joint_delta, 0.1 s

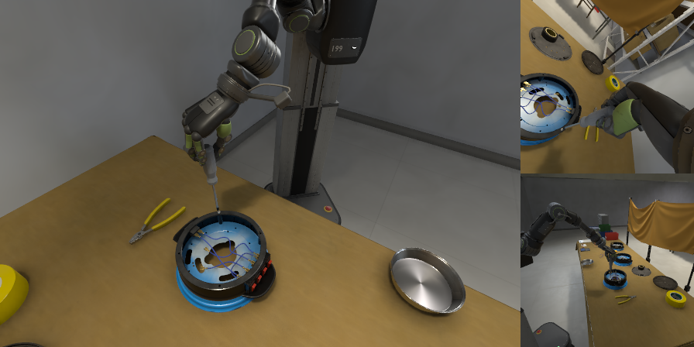R joints 147 22 -18 94 112 38 -93, 485 -455 266, -11 -9 -99, 41 -91 4, 18, tips 18 32 113, 25 65 113, 9 66 114, -12 41 61, -26 46 51. Torso joints 832. Camera 909 -435 579, -73 16 -66, 20 98 2

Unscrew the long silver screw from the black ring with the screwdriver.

R390481548343649715610485t505539479i498481494m497480492r500500500l500500500
